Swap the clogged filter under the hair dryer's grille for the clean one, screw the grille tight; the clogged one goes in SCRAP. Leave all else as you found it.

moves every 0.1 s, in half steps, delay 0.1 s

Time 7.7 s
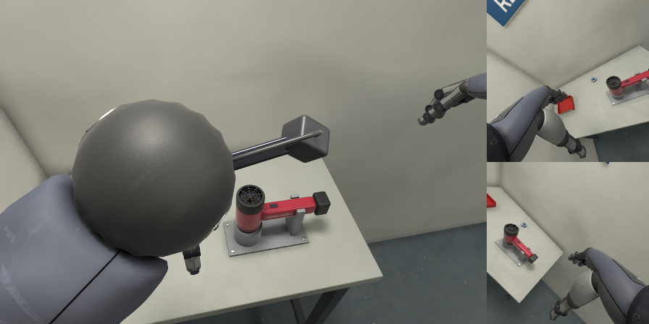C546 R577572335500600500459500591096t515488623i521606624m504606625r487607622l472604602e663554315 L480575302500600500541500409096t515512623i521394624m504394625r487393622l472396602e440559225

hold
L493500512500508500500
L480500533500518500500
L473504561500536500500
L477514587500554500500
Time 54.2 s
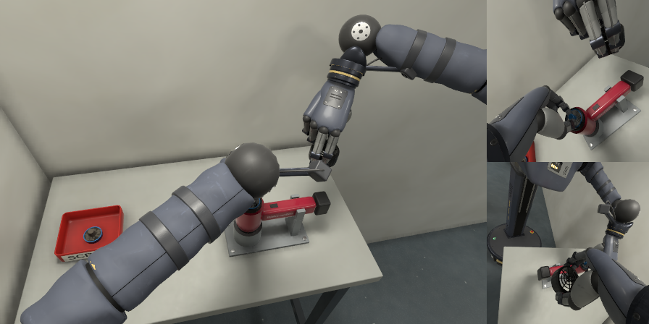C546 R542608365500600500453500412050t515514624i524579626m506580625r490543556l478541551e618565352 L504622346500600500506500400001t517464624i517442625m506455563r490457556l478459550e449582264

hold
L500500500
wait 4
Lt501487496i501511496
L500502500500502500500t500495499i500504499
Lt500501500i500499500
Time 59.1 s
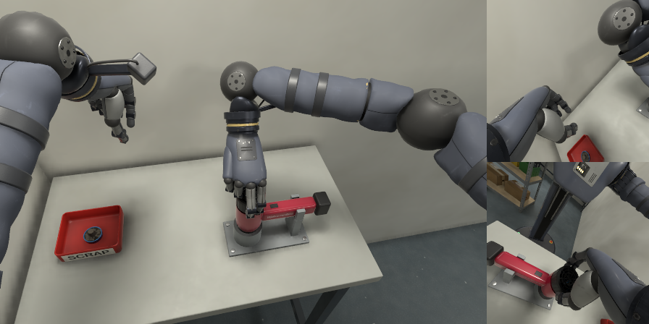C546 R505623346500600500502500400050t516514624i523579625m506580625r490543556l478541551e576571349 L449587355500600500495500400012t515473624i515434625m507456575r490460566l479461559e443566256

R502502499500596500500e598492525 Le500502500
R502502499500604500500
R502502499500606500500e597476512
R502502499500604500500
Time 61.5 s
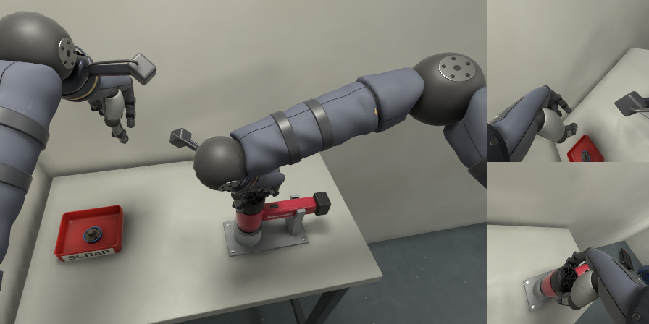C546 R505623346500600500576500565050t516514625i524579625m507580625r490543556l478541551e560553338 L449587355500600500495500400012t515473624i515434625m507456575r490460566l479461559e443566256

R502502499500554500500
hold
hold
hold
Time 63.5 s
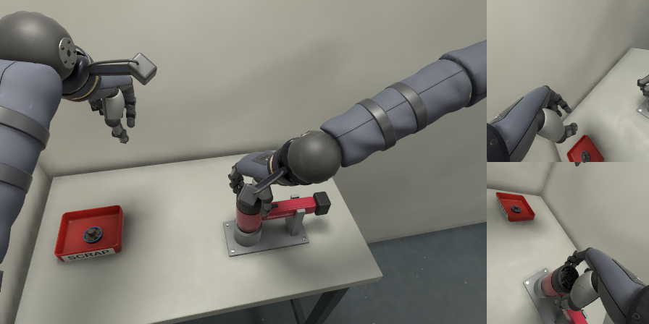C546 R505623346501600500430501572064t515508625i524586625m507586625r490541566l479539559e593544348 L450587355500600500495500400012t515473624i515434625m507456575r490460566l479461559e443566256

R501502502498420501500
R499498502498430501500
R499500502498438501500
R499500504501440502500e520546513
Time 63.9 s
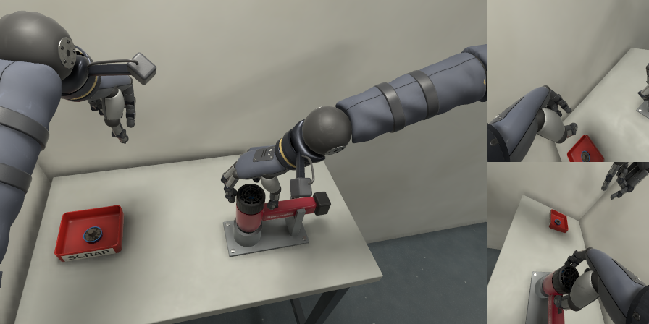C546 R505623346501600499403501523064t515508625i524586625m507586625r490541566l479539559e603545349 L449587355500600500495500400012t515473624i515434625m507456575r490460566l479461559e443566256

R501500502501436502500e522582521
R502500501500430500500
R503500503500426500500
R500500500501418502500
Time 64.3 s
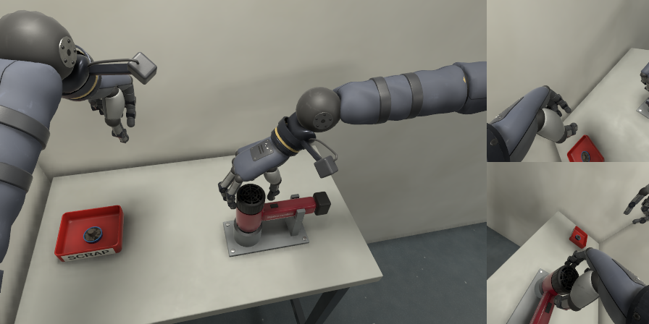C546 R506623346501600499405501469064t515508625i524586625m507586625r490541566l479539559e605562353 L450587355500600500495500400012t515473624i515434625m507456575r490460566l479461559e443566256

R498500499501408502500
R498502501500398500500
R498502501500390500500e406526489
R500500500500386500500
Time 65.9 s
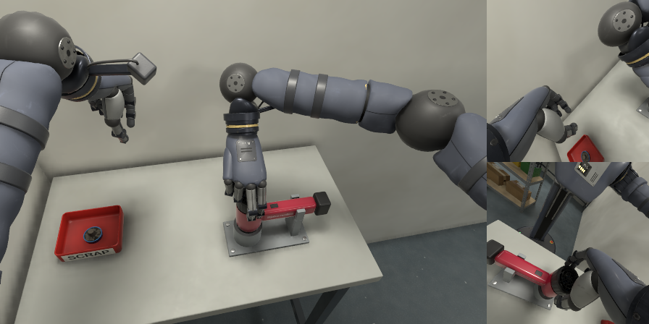C546 R505623346500600500513499401064t515508625i524586625m507586625r490541566l479539559e571572347 L450587355500600500495500400012t515473624i515434625m507456575r490460566l479461559e443566256

hold
Rt500506500i500495500m499493500
R500500500500502500500t500510500m499490500
R500500500500506500500i500495500m500495500
R500500500500512500500t500498500i500495500m500500499
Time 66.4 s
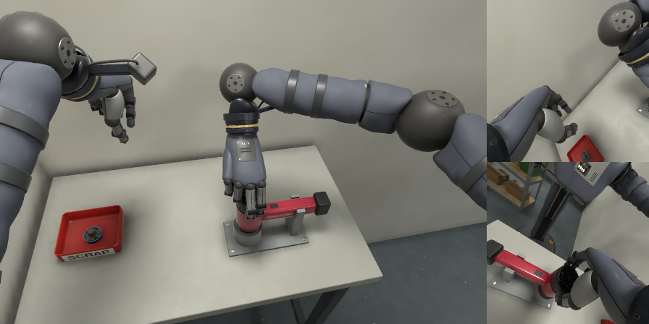C546 R505623346500600500511500401054t515512625i524581625m506581626r490541566l479539559e572572347 L449587355500600500495500400012t515473624i515434625m507456575r490460566l479461559e443566256

R502500499500534500500t500499500i500499500m500499500
R502500499500554500500t501517498i499492499m500490498r500500499l500500499e558498521
R502500499500556500500t503537492i498485498m500482496r500500497l500500497
R500498500500546500500t504547484i498477495m499476492
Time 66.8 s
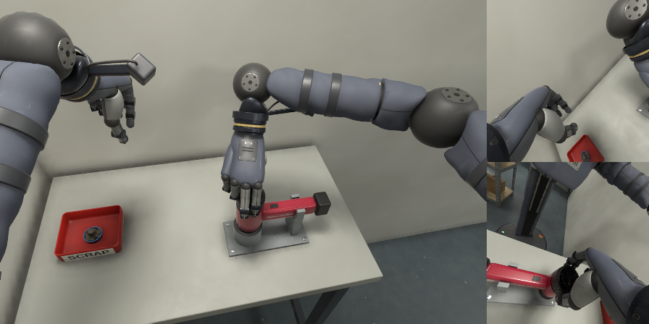C546 R505623346501600500484500401052t515513625i524579625m506580625r490541565l479539559e578572349 L449587355500600500495500400012t515473624i515434625m507456575r490460566l479461559e443566256

R500498500500538500500t504543486m499477493r500500497
R499498498501536502500m499476492r500500497l501501498e540492510 Le500498500
R499498498501538502500t504536489i498480496m500479494l501501498
R500498500500542500500t503530493i498484498m500482496r500500497l501501498
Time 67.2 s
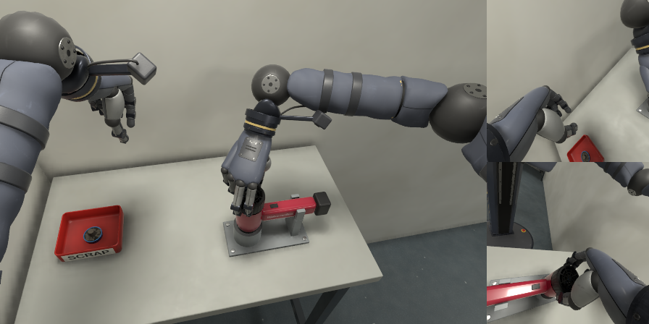C546 R505623346500600500453500412050t515514625i524578625m506579625r491541561l479540555e589571352 L450587355500600500495500400012t515473624i515434625m507456575r490460566l479461559e443565256

R500500500500568500500t502523496i498489499m500486497l500500498e564486507
R502500499500594500500t502518497i498491499m499489498r499500497l500500498
R502500499500596500500t501513498i499493499m499491498l500500498e568450500
R502500499500586500500t501511499i499494500m500492499r500501498l500501498
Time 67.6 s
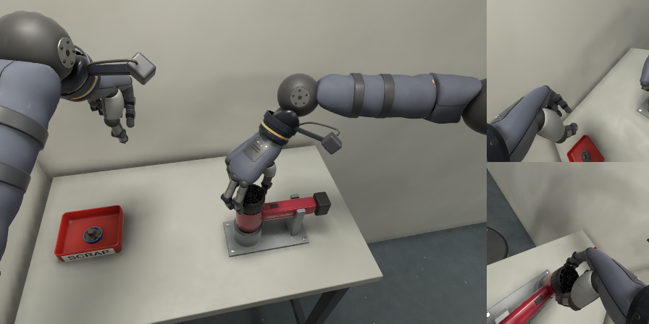C546 R505623346500600500412500453051t515513624i524579626m506579626r490540558l479540553e603565353 L450587355500600500495500400012t515473624i515434625m507456575r490460566l479461559e443566256

R502500499500578500500t501515498i499492499m500490498e524428489
R502500499500572500500t502523496i499488498m500486497l500501499
R502500499501566498500t502529494i499485497m500483495r499501499
R501500498501564498500t503530493e485460490
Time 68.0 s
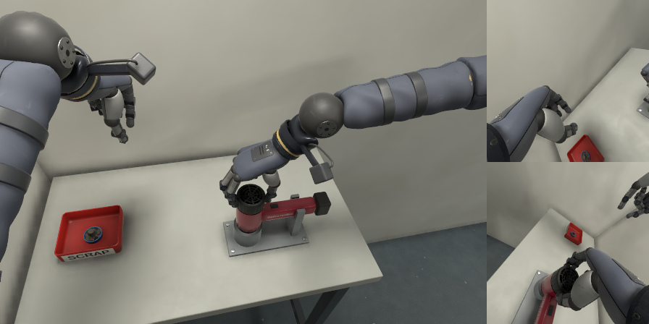C546 R505624346500600499400500505051t514513624i524578625m506579626r490542557l478542551e605551351 L449587355500600500495500400012t515473624i515434625m507456575r490460566l479461559e443566256

R502500499501568498500t503529494r499501499e490500501
R502500499499576498500i498487498m499484496r500501499
R501500502501582498500t503527495
R500500500501592498500t503526495i498488498m499485496
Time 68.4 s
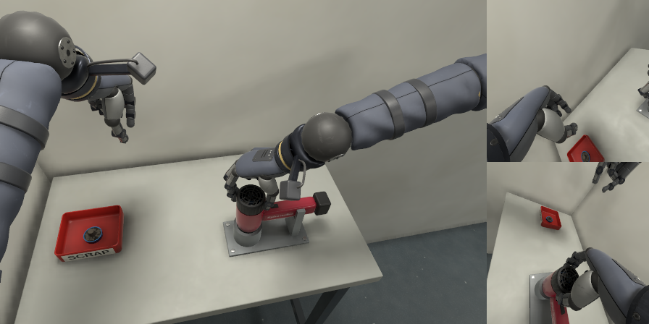C546 R505624346499600498413500549050t514514624i524578625m506579625r490542556l478542551e603551351 L449587355500600500495500400012t515473624i515434625m507456575r490460566l479461559e443566256

R500500500501606498500t502524496m500486497
R500500500501614498500t502523496i499489498e400492482
R500500500501614496500m500487497
R500500500501614496500t502523496e396502471
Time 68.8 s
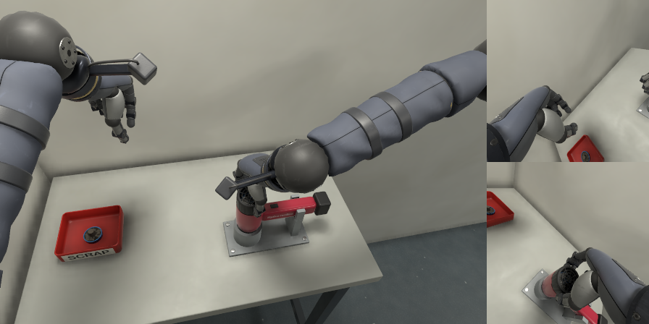C546 R505624346499600499481501598051t515513624i524578625m506579625r490543556l478542551e583550347 L450587355500600500495500400012t515473624i515434625m507456575r490460566l479461559e443566256

R499500498499614496500
R499500498499614496500t502524496m500486497
R499500498499614496500e423526470
R501500498499614496500e428512464
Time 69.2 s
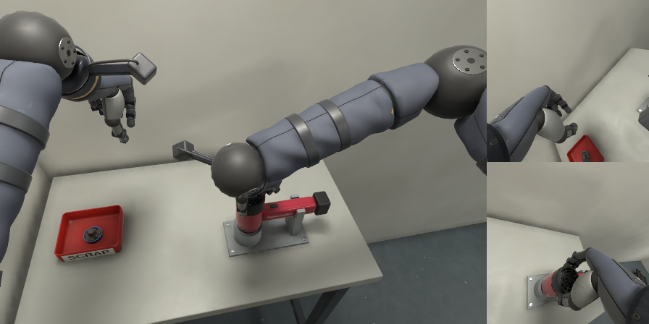C546 R505624346499600499551501586051t515513624i524578625m506579625r490543556l478542551e569553343 L450587355500600500495500400012t515473624i515434625m507456575r490460566l479461559e443566256

R501500498499612496500t502525495i499488498e437500461
R499500498499576498500
R499498498500530500500
R499498498500506500500t502526495m499485496
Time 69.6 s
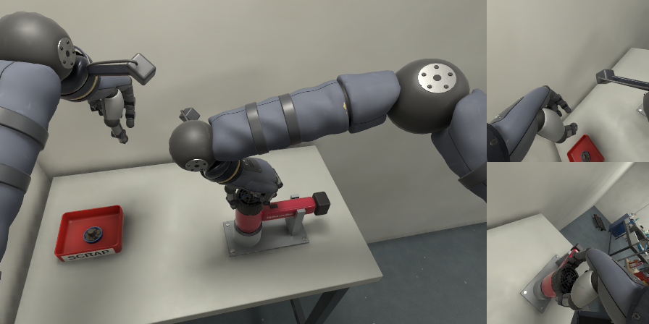C546 R505624346500600500593500537050t515513624i525578625m507579625r490543556l478542551e557554337 L449587355500600500495500400012t515473624i515434625m507456575r490460566l479461559e443566256

hold
hold
R500500500500498500500t502522497i498490499m500487497
R500500500500494500500t501509499i499496500m500495499
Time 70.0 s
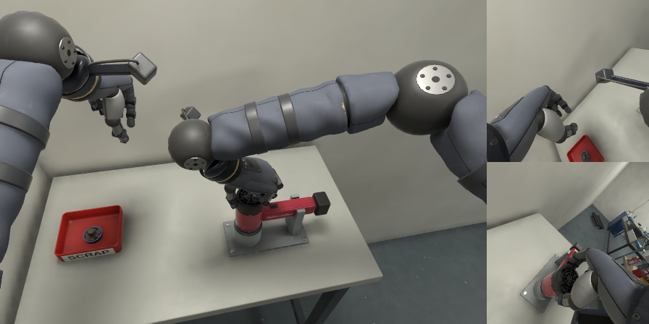C546 R505624346500600500593500537051t515513624i524578625m506579625r490543556l478542551e557555336 L449587355500600500495500400012t515473624i515434625m507456575r490460566l479461559e443566256

R500498500500490500500t500499500i500501500m500501500
R500500500500484500500t499498500i501502500m500502500e504488499
R500500500500470500500t499497500i501503500m500503500
R499500498500450500500t499497500i500503500m500504500
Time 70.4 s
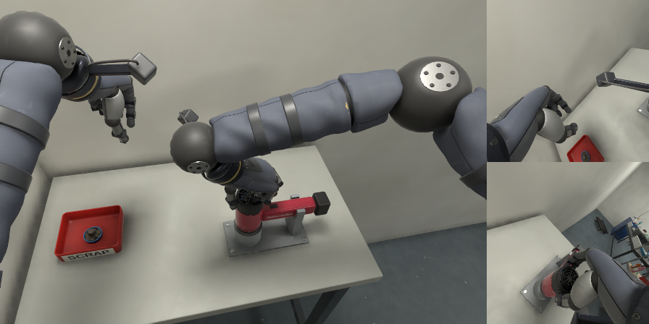C546 R505624346500600500587500549056t515510624i525581625m506581626r490543556l478542551e558552337 L449587355500600500495500400012t515473624i515434625m507456575r490460566l479461559e443566256

R500498500500422500500t500496500i499505500m500505500r500500503l500499503
R502498499501400502500r500499504e553460518
R502500499499390502500t500499500r500498507l501498506
R502500499500386500500
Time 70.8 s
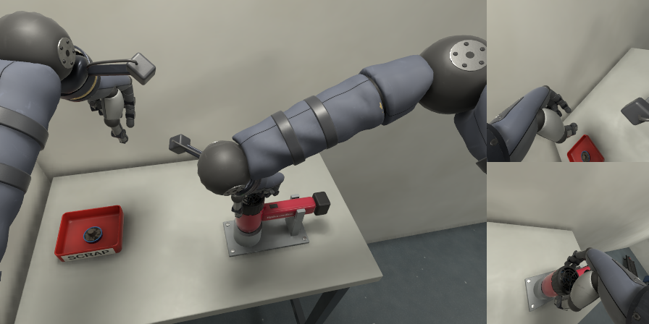C546 R505624346500600500546500589064t515507624i524585625m506586626r490542559l478541554e564548339 L449587355500600500495500400012t515473624i515434625m507456575r490460566l479461559e443566256

R502500499500386500500r500500504l500500503e585482528
R502498499500388500500r500500502l500500502
R501500498498388501500r500500502l500500502e601500528
R502500499499390502500
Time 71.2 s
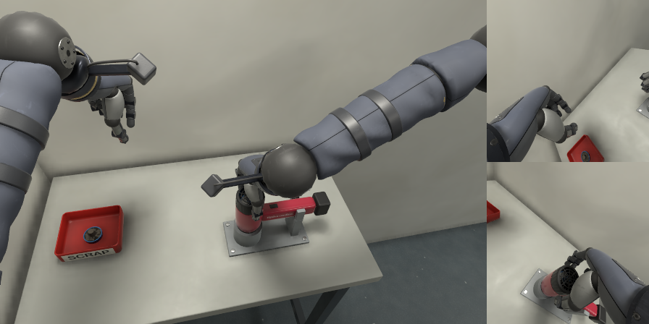C546 R505624346501600500465501594064t515507624i524585625m506586625r490541564l478540558e582544345 L449587355500600500495500400012t515473624i515434625m507456575r490460566l479461559e443566256

R502500501501400502500e585510516
R502500501500410500500r500499501e559498504
R500500500498418501500
R499498502498430501500e530506504
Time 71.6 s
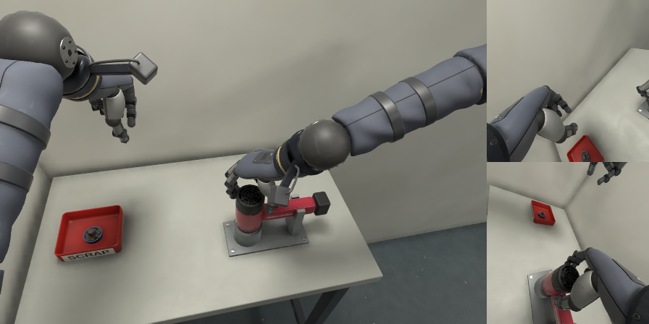C546 R505624346501600500411501546064t515507624i524585625m506586625r490540566l478539559e599544348 L450587355500600500495500400012t515473624i515434625m507456575r490460566l479461559e443566256

R501500504499438502500
R499500502501440502500e521546515
R499500502500436500500e520582521
R501500502500432500500
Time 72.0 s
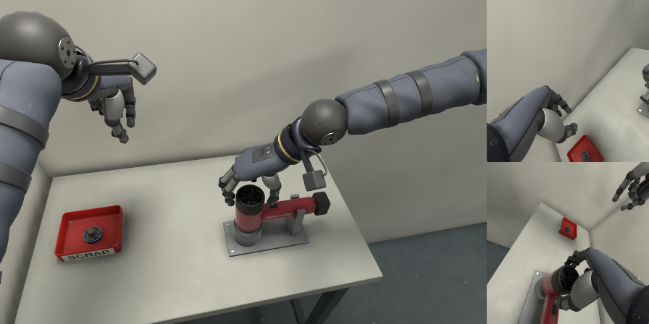C546 R505624346501600500400501501064t515507624i524585625m506586625r490540566l478539559e604549350 L450587355500600500495500400012t515473624i515434625m507456575r490460566l479461559e443566256

R502502501500428500500
R500500500501422502500
R500500500500410500500
R500500500500398500500
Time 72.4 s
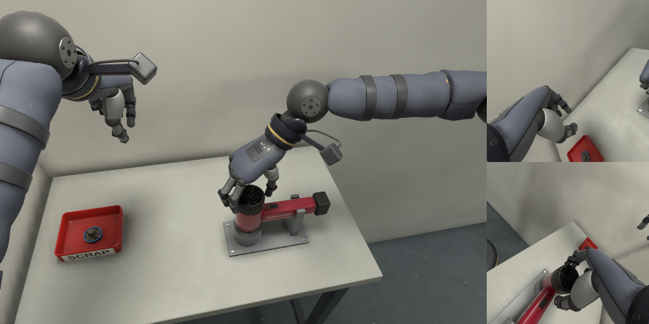C546 R505624346501600500419500441064t515507624i524585625m506586625r490540566l478539559e600568353 L450587355500600500495500400012t515473624i515434625m507456575r490460566l479461559e443566256

R498500501500390500500e408528490
R498500501501388502500
R498500499500386500500e386504472
R499502498500400500500
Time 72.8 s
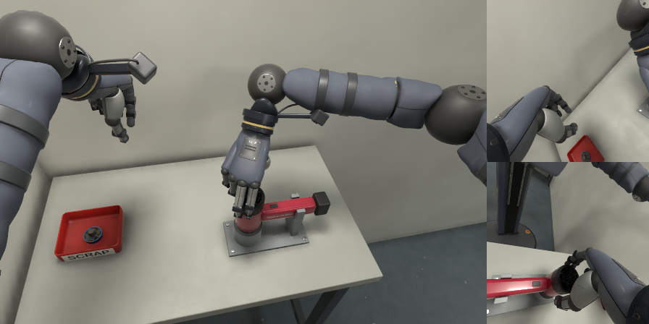C546 R505624346499600499477499403064t515507624i524585625m506586625r490540566l478539559e585572351 L449587355500600500495500400012t515473624i515434625m507456575r490460566l479461559e443565256

R500498500502442499500
R502500501501480498500
hold
R502500501502500499500
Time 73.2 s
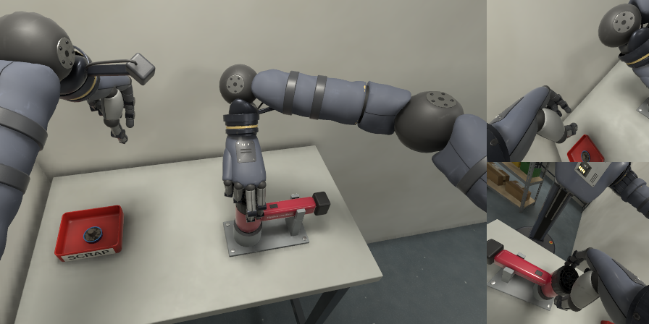C546 R505624346500600498513498401064t515507624i524585625m506586625r490540566l478539559e571573347 L450587355500600500495500400012t515473624i515434625m507456575r490460566l479461559e443565256

hold
hold
Rt500506500i500495500m500494500
R500500500500502500500t500511500m500490500
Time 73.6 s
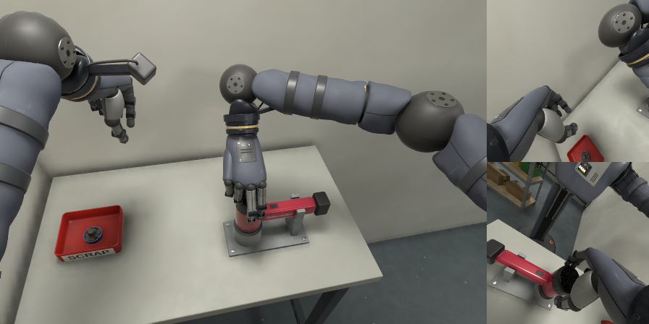C546 R505624346500600499513499401064t515507624i524585625m506586626r490540566l478539559e571573347 L449587355500600500495500400012t515473624i515434625m507456575r490460566l479461559e443565256

R500500500500506500500t500505500i500495500m500495500
R500500500500512500500t500499500i500495500m500500499
R500500500500534500500t500499500i499500500m500499499e533496514
R500500500500560500500t501517498i499493499m500490498r500501499l501500499
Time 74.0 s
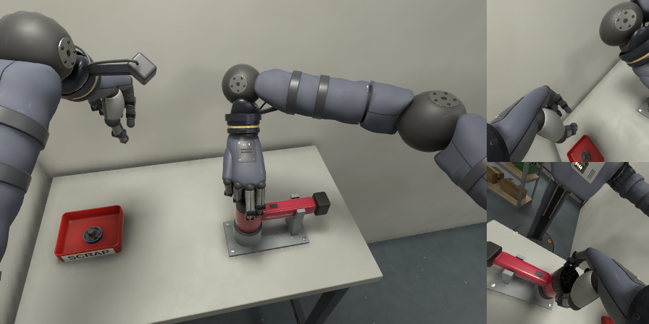C546 R505624346500600499501499400055t515511625i524580625m506581625r490540566l478539559e575572348 L449587355500600500495500400012t515473624i515434625m507456575r490460566l479461559e443565256

R502500499500582500500t503535492i498484497m499482496r500500497l501500497e584496526
R502500499500596500500t505547484i498477495m499476493
R502498499500604500500t504544485r500500497e600482518 Le500498500
R502498499500604500500t504542486i498477495m500476493r500500497l500500498
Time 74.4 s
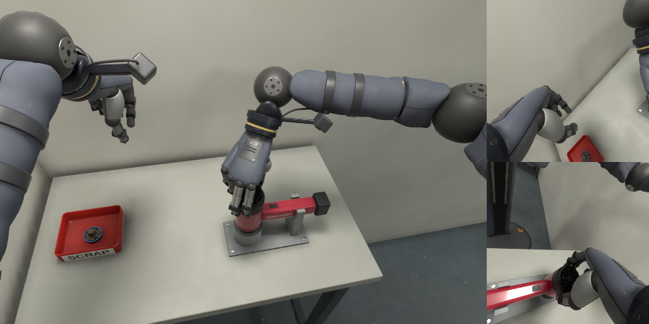C546 R505624346501600500438500421050t515515624i524579625m506580625r490540563l479540556e594571353 L450587355500600500495500400012t515473624i515434625m507456575r490460566l479461559e443565256

R502498499500596500500t503537489i498479496m500478494l500500498e573460502
R499498498501590502500t503531492i498483498m500482496r500500497l500501498e553438496
R499498498501582502500t502525495i499487499m500485497r500500497l501501498
R500498500500570500500t502520497i499490499m500488498l500501498
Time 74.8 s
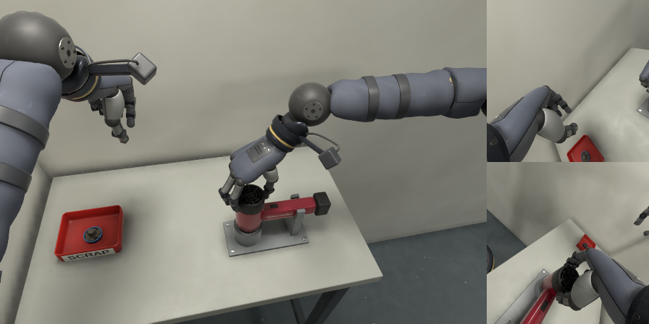C546 R505624346500600499403500476050t514514624i524579626m506580625r490540560l479540554e605559352 L450587355500600500495500400012t515473624i515434625m507456575r490460566l479461559e443565256

R500500500500562500500t501515498i499492499m500490498r500501497l500501498e498434486
R499500498500562500500t501511499i499494499m500492499l500501498e487440485
R501500498499564498500t501513498i499493499m500491498e490478494
R502500499499564498500t502520497i499490499m500488498r499502499e493514504
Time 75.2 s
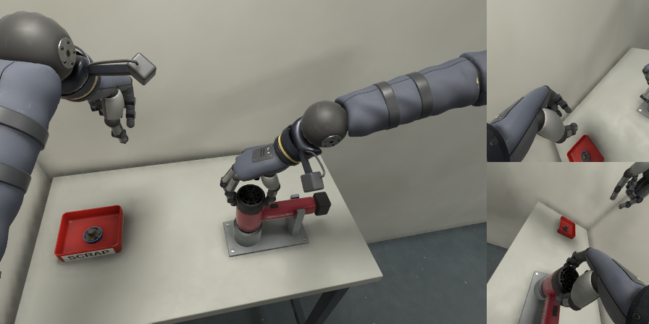C546 R505624346500600499401500516052t514513624i524579625m506580625r490541557l479541552e605550350 L449587355500600500495500400012t515473624i515434625m507456575r490460566l479461559e443565256

R502500499500568500500t503530494i498485498m500483496
R502500499499580498500t503533492i498484497m500482495
R499500498499594498500t503531493i498483497
R500500500501602498500t503530493i498484497e418492490
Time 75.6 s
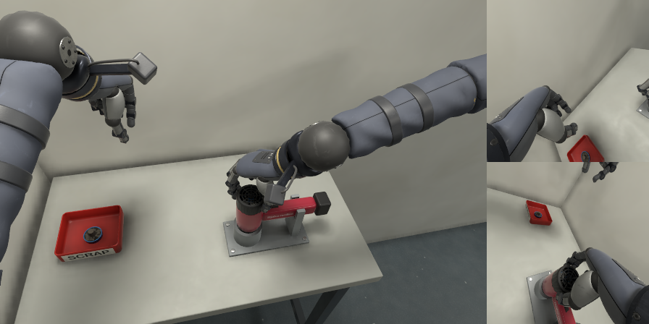C546 R505624346500600499424501564050t514515624i524579625m506580625r490542556l478542551e601551351 L450587355500600500495500400012t515473624i515434625m507456575r490460566l479461559e443565256

R500500500501604498500t503529493
R500500500499606498500t503527494i498486498m500484496e402496477
R499500498499604498500t502526495i498487498m500485496r500501499
R501500498499582498500t502525495i498488498
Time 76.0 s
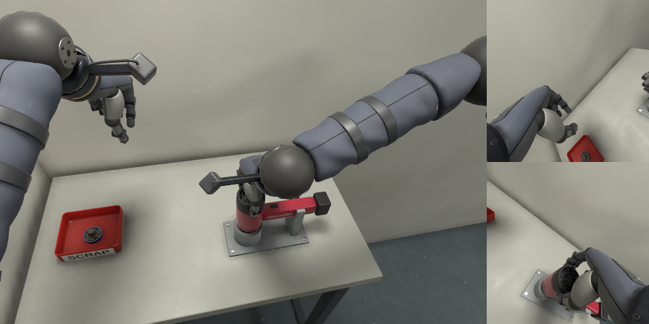C546 R505624346499600500498500600050t515514624i524578625m506580625r490542556l478542551e578550346 L449587355500600500495500400012t515473624i515434625m507456575r490460566l479461559e443565256

R501500498499558498500t502524496m500486497
R501500498499546498500t502523496i499489498m500487497e461506486
R501500498499544498500
R499500498499542498500
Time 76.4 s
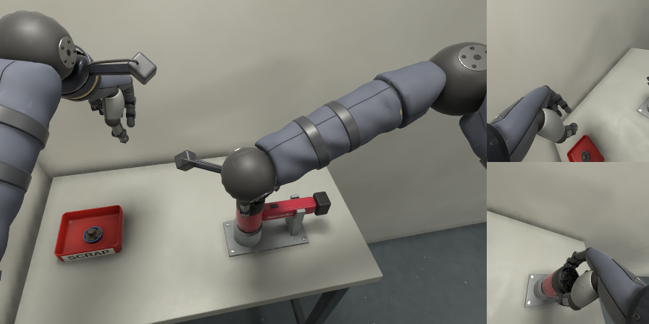C546 R505624346500600500536500593051t515514624i524578625m506580625r490543556l478542551e569552343 L450587355500600500495500400012t515473624i515434625m507456575r490460566l479461559e443565256

R499500498499540498500
R500500500500532500500t503525495i498488498m500486496
R502500499498522501500
R501500498498516501500
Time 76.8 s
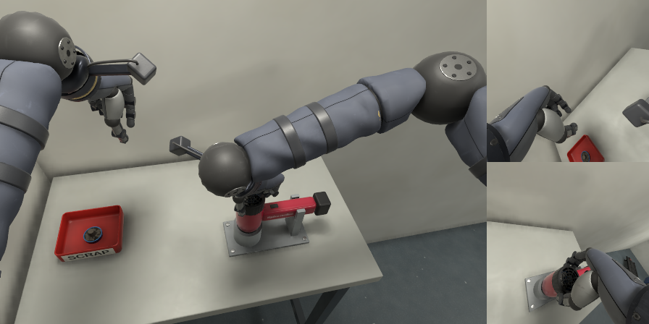C546 R505624346500600500556500583050t513514624i525578625m507580625r490543556l478542551e566554342 L449587355500600500495500400012t515473624i515434625m507456575r490460566l479461559e443565256

R501500498500514500500
R499500498500514500500t506525495i497487498m499485496
R499500498500516500500
R500500500500500500500
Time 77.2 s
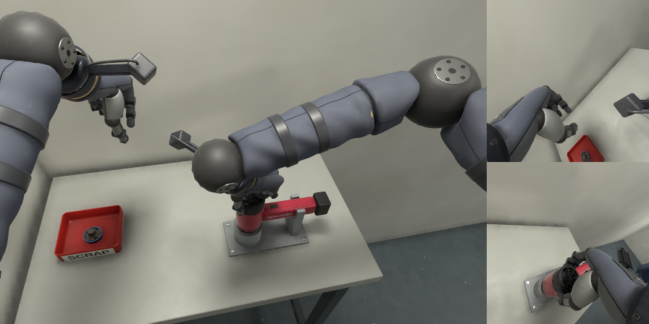C546 R505624346500600500564500577050t513514624i525578625m507580625r490543556l478542551e564556341 L449587355500600500495500400012t515473624i515434625m507456575r490460566l479461559e443565256

hold
hold
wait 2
Rt504524496i498488499m500486497
R499498498500502500500t502512499i499494500m500493499
